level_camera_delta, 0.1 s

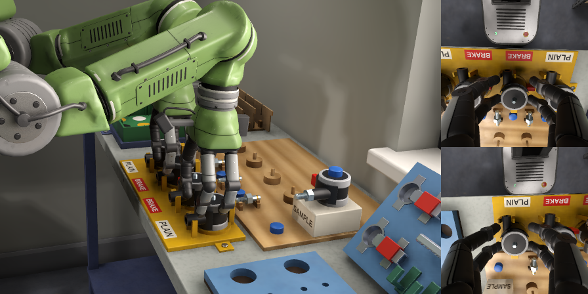R -4 393 798, -7 100 -3, -35 1 93, 46, tips 18 -31 146, 18 31 147, -18 30 146, -18 -30 146. L -68 395 953, -1 100 0, -36 0 93, 49, tips 18 32 147, 18 -32 147, -18 -31 146, -18 31 146. Base. Camera 442, 2 36 93, 100 -5 0

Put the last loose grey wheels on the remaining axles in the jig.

R500500499500500500501t500500500i500501500m500492498r500507499 L500500500500500500501t500500500i500500500m500508499r500491498 B500500500
